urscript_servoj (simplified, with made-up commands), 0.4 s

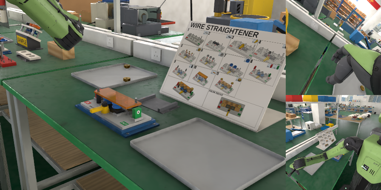R joints 15 40 111 -113 69, 462 -451 154, 2 -8 -100, 26 -96 8, 56, tips 15 11 125, 24 82 126, 6 82 126, -10 40 66. Torso joints 716. Base. Camera -1037 -208 423, 87 -35 -35, -37 -93 1
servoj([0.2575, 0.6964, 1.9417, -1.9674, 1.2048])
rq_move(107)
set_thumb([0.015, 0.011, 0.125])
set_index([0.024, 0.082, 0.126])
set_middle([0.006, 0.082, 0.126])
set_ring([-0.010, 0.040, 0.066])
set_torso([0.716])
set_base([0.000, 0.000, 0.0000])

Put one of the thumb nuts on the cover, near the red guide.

servoj([0.3412, 0.7357, 1.7361, -1.9757, 1.3484])
rq_move(138)
set_thumb([0.015, 0.017, 0.125])
set_index([0.024, 0.075, 0.126])
set_middle([0.006, 0.076, 0.126])
set_ring([-0.010, 0.040, 0.067])
set_base([0.000, 0.000, 0.0002])
